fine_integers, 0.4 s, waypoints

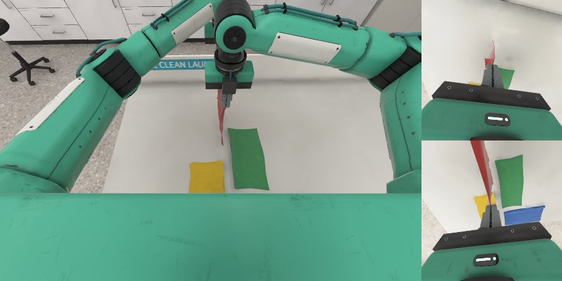R 469 -43 1105, 0 -1 -100, 2 -100 1, 2. L 710 -35 1071, 0 1 -100, 2 -100 -1, 3. Base. Head 0 60. Camera 124 0 1491, 49 0 -87, 0 -100 0
46928,-4281,110539,31361,241,51,181,70958,-3476,107081,-31342,-361,1,257,0,0,0,8,10487

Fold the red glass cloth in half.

46911,-4316,110537,31361,227,52,0,70892,-3425,107085,-31337,-349,-14,412,-7,20,1,8,10463
